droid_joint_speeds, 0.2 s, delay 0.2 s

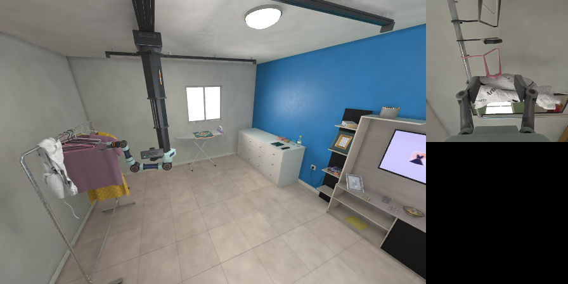R joints 57 89 87 4 -85 -90, 372 -533 1389, 61 -79 0, 0 0 -100, 67. Torso joints 20. Base. Camera 1303 1029 1938, -89 -29 -36, -30 95 -2

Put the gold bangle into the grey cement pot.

[-0.05, -0.52, 0.64, -0.13, -0.37, 0.38, 0.30, 0.001, 0.000, 0.000, 0.00]
